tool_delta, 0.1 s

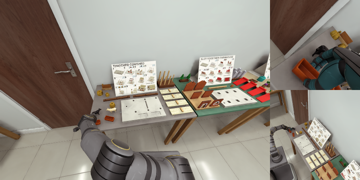R -295 639 342, 0 100 0, -26 0 96, 25, tips 13 21 104, 20 59 105, 6 59 105. Base. Camera 662, 0 68 74, 100 0 0

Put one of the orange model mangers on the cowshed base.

R483501468503501498485t501516496i499491498m500492497
